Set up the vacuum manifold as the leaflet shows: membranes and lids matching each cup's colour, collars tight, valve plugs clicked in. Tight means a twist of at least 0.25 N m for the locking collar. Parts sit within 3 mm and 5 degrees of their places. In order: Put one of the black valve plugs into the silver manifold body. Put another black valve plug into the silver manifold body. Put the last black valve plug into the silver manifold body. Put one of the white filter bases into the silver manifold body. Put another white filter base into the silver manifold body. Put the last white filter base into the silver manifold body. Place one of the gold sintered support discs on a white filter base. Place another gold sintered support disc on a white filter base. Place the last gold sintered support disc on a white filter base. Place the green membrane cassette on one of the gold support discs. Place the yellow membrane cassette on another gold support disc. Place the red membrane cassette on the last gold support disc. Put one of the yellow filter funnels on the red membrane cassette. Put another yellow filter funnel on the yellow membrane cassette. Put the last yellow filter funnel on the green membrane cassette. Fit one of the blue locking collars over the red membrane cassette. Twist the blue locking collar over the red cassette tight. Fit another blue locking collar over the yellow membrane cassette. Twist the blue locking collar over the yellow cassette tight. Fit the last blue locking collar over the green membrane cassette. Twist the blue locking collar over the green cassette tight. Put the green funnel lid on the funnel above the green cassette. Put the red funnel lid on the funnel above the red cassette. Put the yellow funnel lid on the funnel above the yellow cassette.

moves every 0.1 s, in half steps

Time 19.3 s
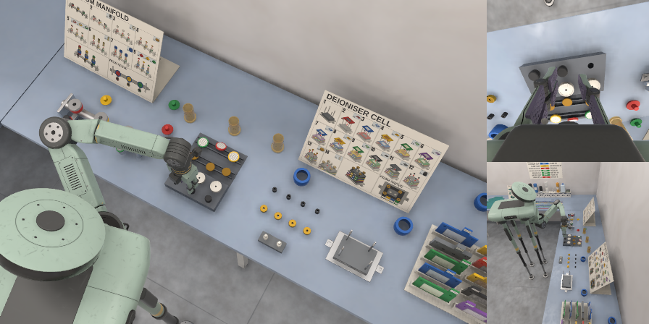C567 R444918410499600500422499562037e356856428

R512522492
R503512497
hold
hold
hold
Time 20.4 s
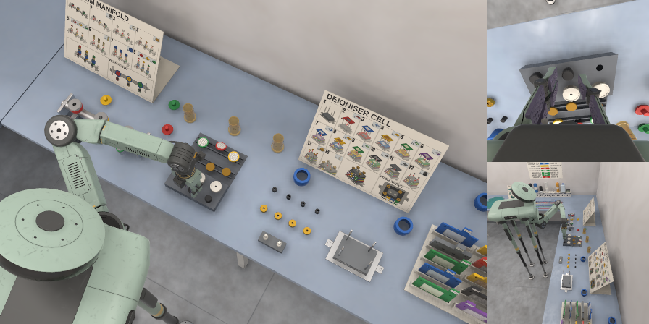C567 R446923409500600500422500562037e358857430

R500530500
R500524500
R500516500
hold
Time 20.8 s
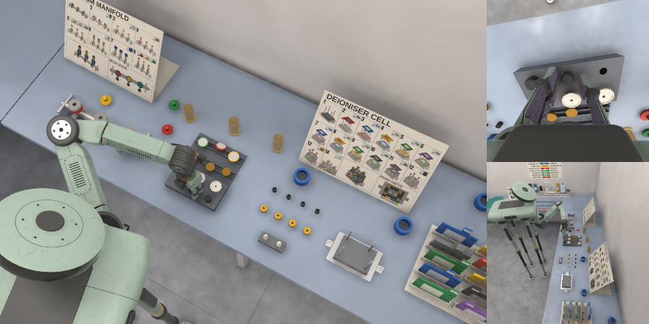C567 R446928409500600500422500562037e359859431

hold
R500500500500500500476
hold
hold
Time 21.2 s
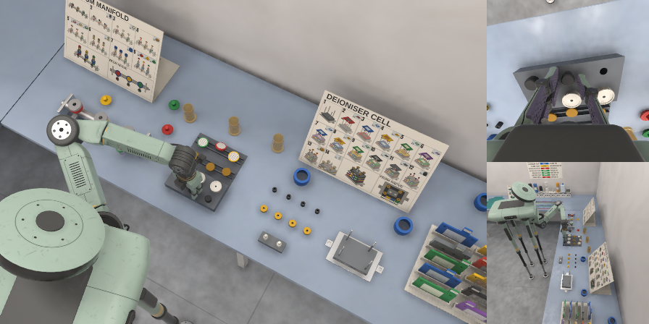C567 R446928409500600500422500562030e359859431

hold
hold
hold
hold
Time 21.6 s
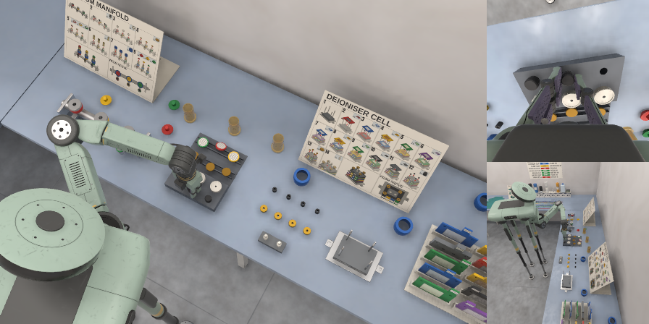C567 R446928409500600500422500562022e359859431

hold
hold
hold
R500488500
R497472501
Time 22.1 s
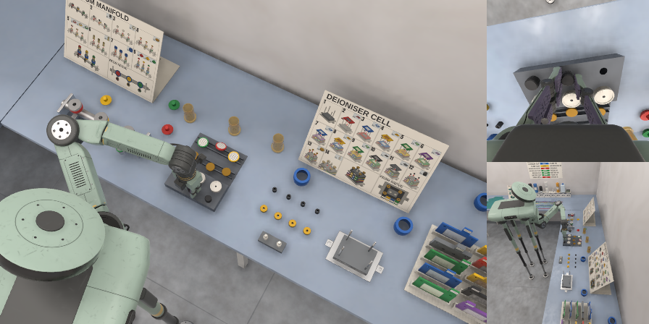C567 R446927409500600500422500562021e359859431

R484450509
R466438521
R441442537
R421456549
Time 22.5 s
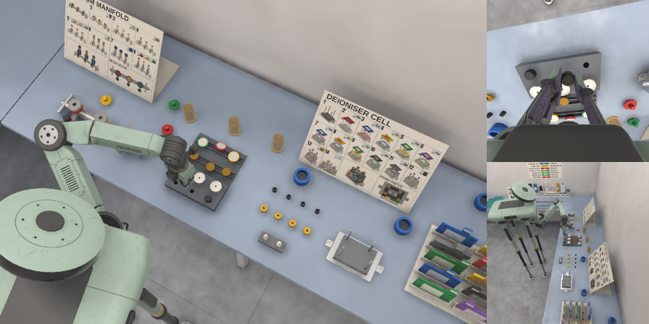C567 R439916414501600500422500562021e349856425

R410468555e412526451
R407474556
R407480558
R407484558
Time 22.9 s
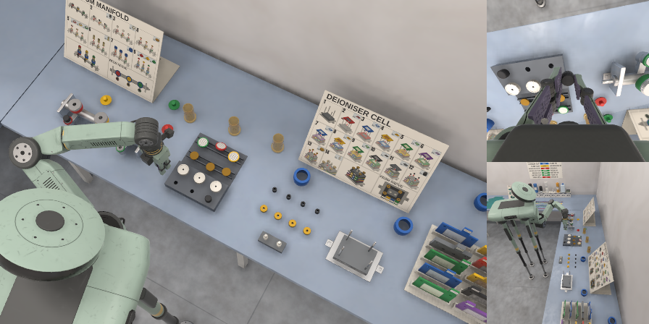C567 R420909425501600500422501562021e331862413

R407488558e441494432
R404490559e448488430
R405492557e457500440
R405496557e465492441
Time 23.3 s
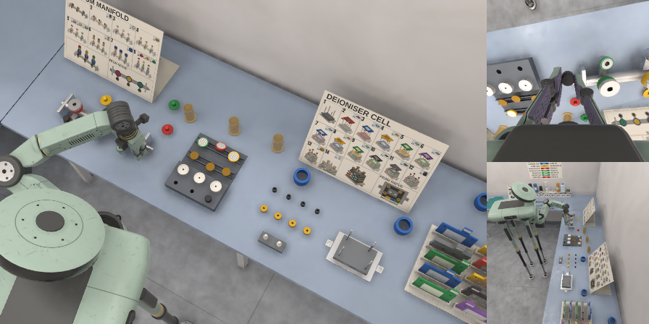C567 R400907437501600500422501562021e319863400

R404498559e472488446
R402498559
R401502560
R407508558e487498473
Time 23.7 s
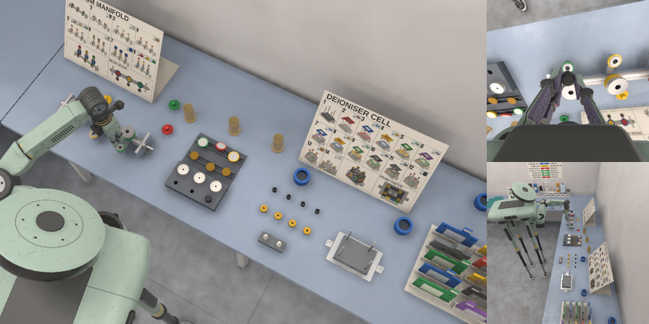C567 R379907450501600500422501562021e313863390

R412512556e494482476
R416514551501500503500
R432520542
R449526532
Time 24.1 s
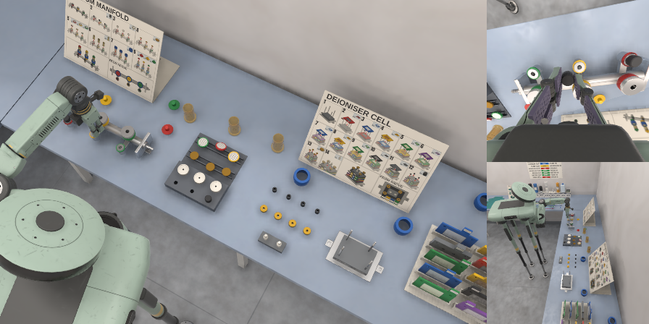C567 R362910460500600499422501562021e312863386

R471524519
R486518509
R497510503
hold
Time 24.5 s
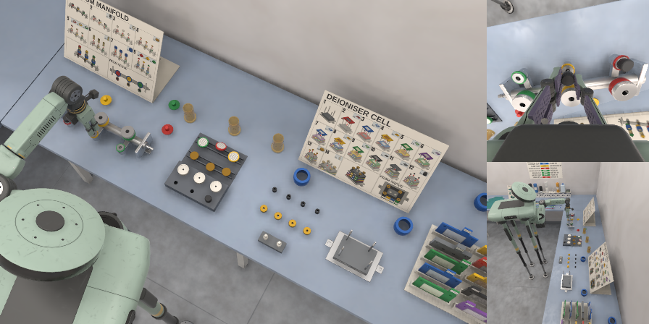C567 R357914463500600500422500562021e311865386

hold
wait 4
R500502500
R501506503
R501508503
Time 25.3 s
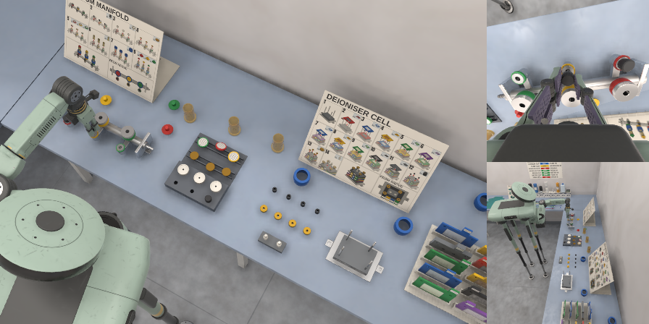C567 R358914463500600500422500562021e311865387

R500510500
R500512500
R500512500
R500512500
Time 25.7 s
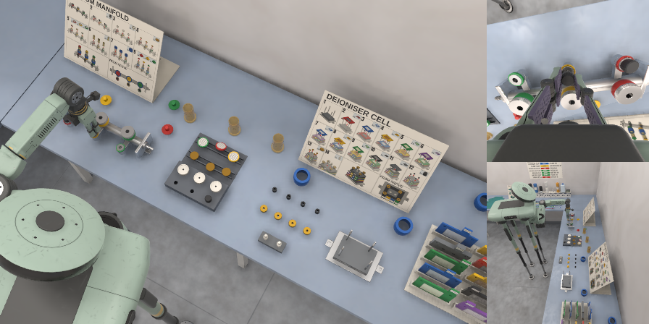C567 R358917463500600500422500562021e311866387

R500512500
R500510500
R500512500
R500512500
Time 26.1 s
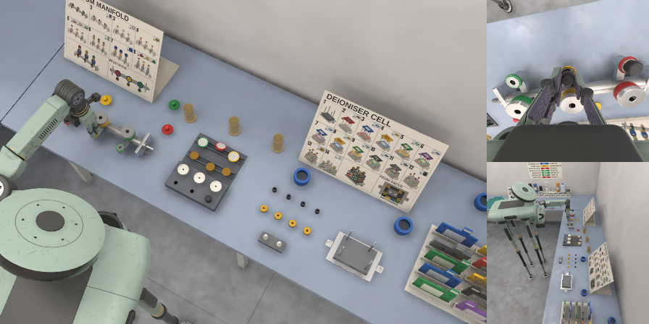C567 R358919463500600500422500562021e311868387

R500510500
R500508500
R500510500
R500514500
R500516500
R500520500
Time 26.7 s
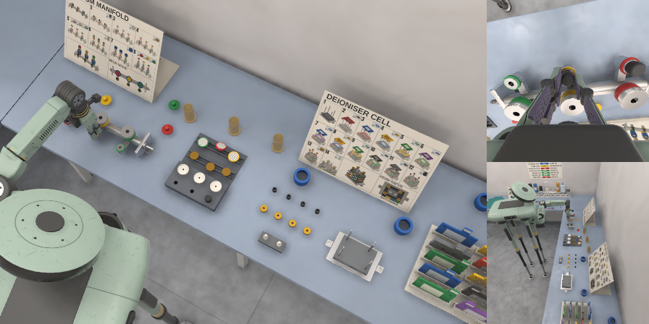C567 R358920463500600500422500562021e311868387

R500524500
R499502502500500500500
hold
hold
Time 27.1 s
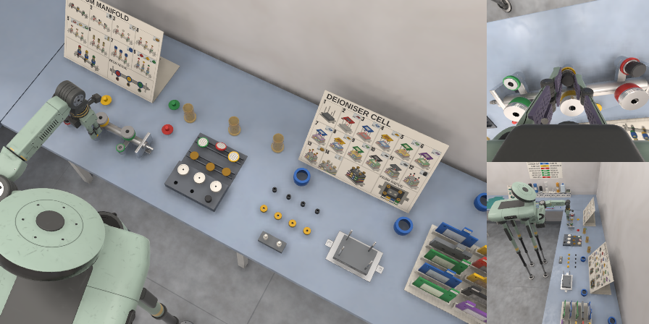C567 R358920463500600500422500562021e311868386

hold
hold
hold
R500498500
R500496500
hold
hold
hold
R500500500
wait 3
R500500500500500500515
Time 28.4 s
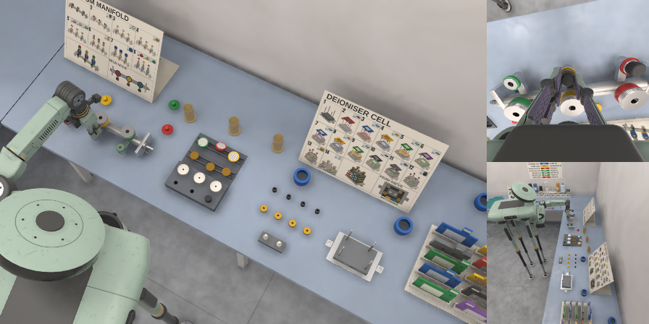C567 R358920463500600500422500562021e310868386

hold
hold
hold
hold
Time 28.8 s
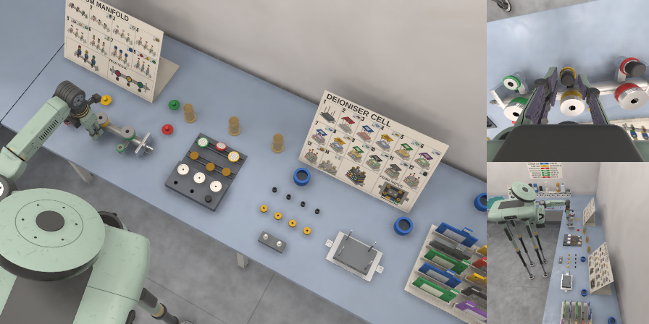C567 R358920463500600500422500562037e311868386

hold
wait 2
R500484500
R505468498
R522452487
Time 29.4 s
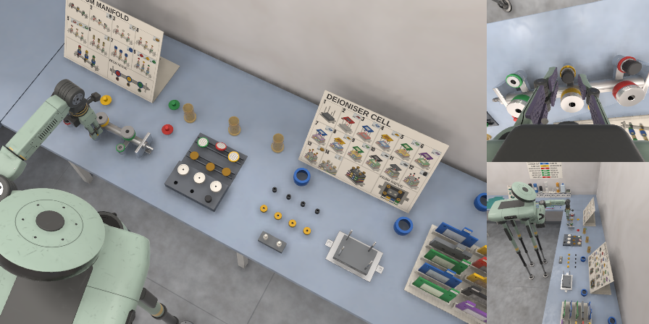C567 R358917463500600500422500562037e311866386

R545442472
R570450458
R587468448498500499500
R596480441
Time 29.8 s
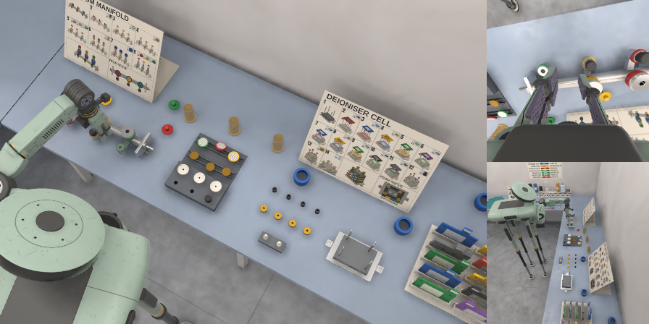C567 R372907455500600500422499562037e313860387

R596486441
R596492441
R599496440
R598500441
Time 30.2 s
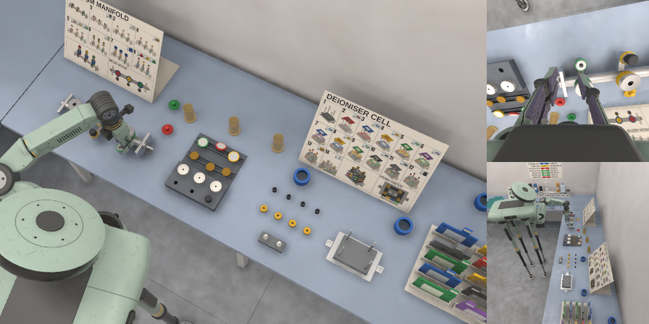C567 R392905442499600500422499562037e318854392

R600500440e538480545
R599504440e542504563
R598506441e549504566
R599510440e560506573
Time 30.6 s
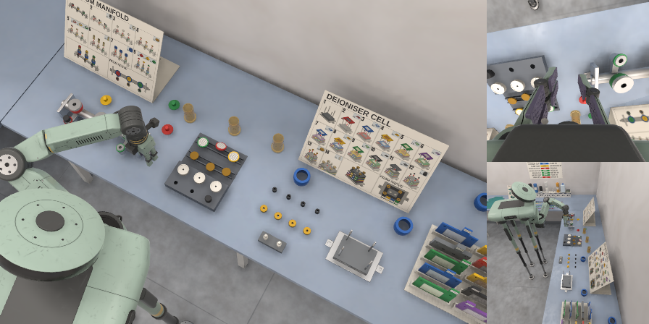C567 R413906430499600500422499562037e327852404

R599512440e569508576
R598512441e579500572
R595516443e590510573
R595518443e597514570
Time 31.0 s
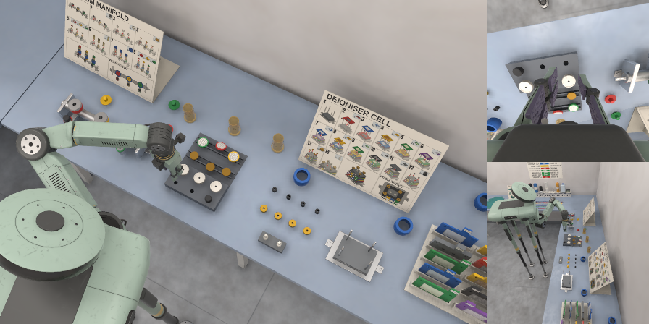C567 R434908417499600500422499562037e344852420

R597522443e610524571
R590526445e609520557
R582532450
R568534458
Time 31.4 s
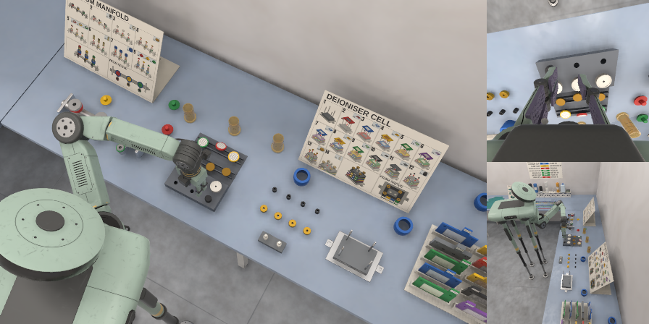C567 R453914405499600500422500562037e368855432

R549532472
R527528485
R513522494
R503512497
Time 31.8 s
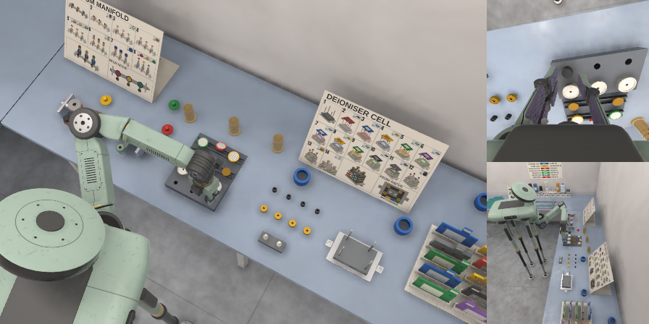C567 R460920401499600500422500562037e377855434

hold
hold
hold
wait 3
R499508502
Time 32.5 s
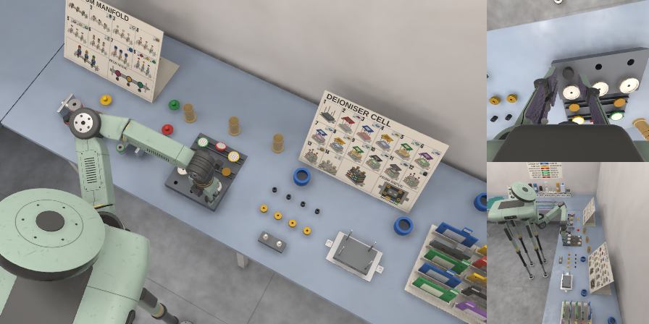C567 R461921401500600500422500562037e377855435

R499518502
R500528500
R500532500
R500524500
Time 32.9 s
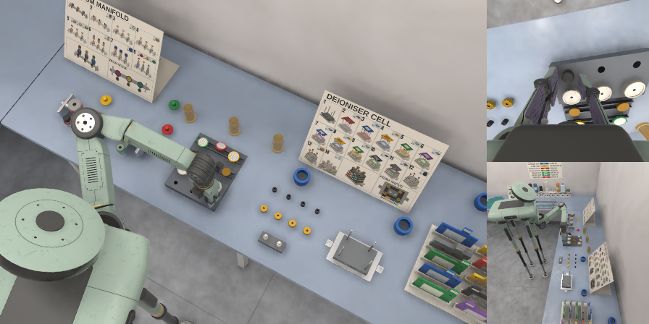C567 R461926401500600500422500562037e377857435

R500516500
hold
hold
R498500499500500500476
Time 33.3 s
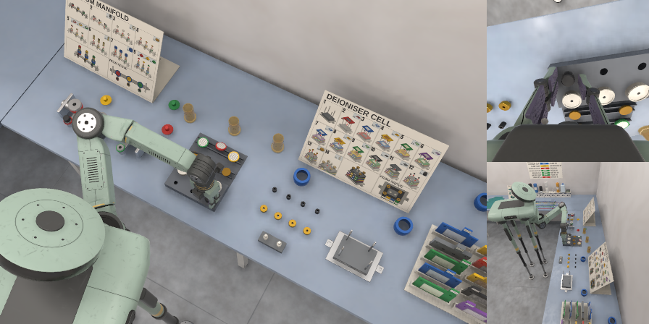C567 R461928401500600500422500562037e377858436

hold
hold
hold
hold
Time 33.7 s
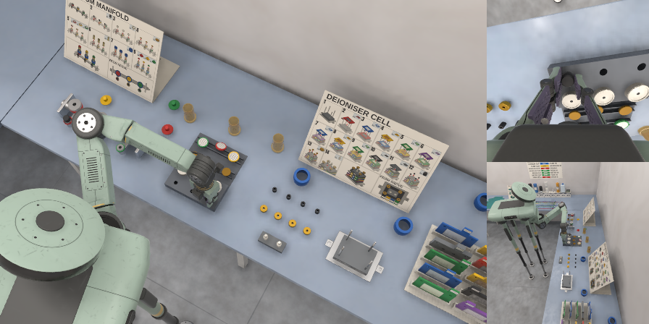C567 R460928401500600500422500562022e377858436

hold
hold
hold
hold
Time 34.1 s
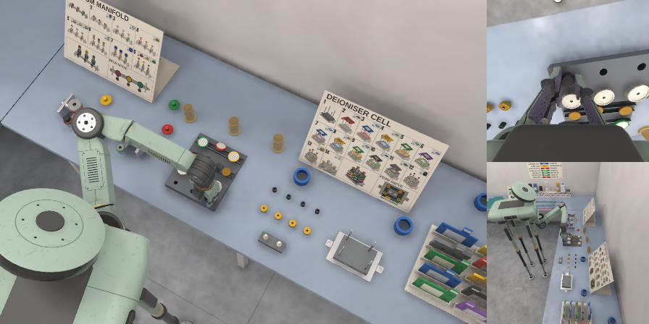C567 R460928401500600500422500562021e377858436

hold
R500486500
R497472501
R486452509
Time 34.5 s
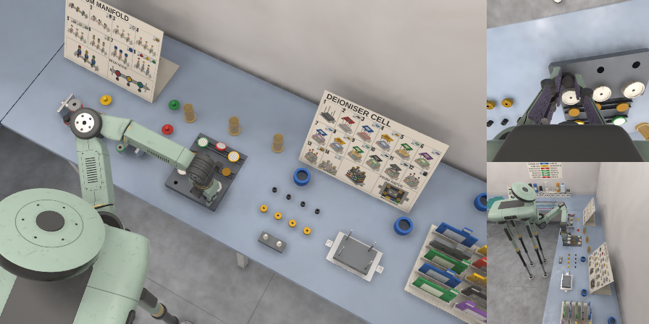C567 R460924401500600500422500562021e377857435

R469438520
R442440538
R423454549e403510473
R409466557e393524467
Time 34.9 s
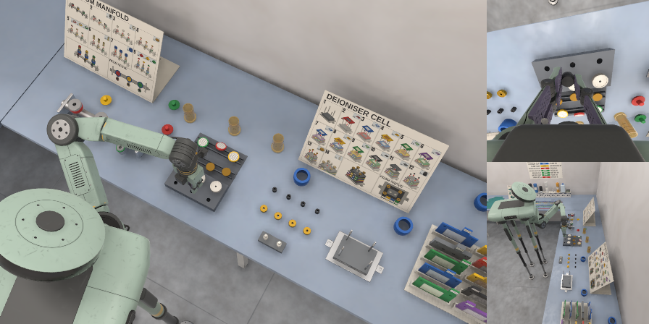C567 R447912410501600500422501562021e361855430

R407476556
R407480558
R407484556
R407488558
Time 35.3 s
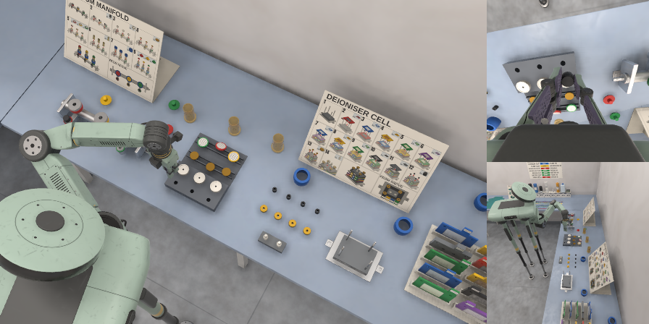C567 R427908422501600499422501562021e340861421

R404492559e419504432
R404496559e427496429
R405498557e439506436
R407500558e449492433
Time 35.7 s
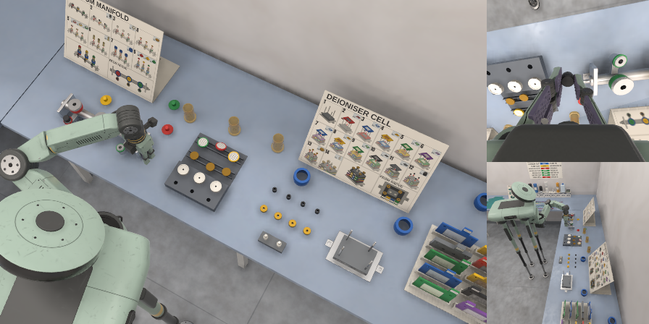C567 R406907434501600499422501562021e324863406

R406504560e456494438
R412508556
R418516550e472506457
R433520540e481488460
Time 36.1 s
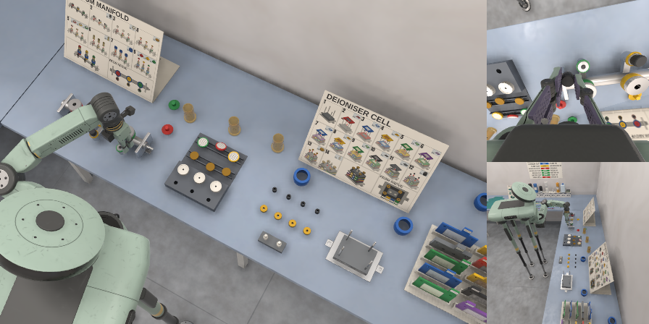C567 R388910445500600499422501562021e316864395

R449522532e487494473
R470522521
R487520510
hold
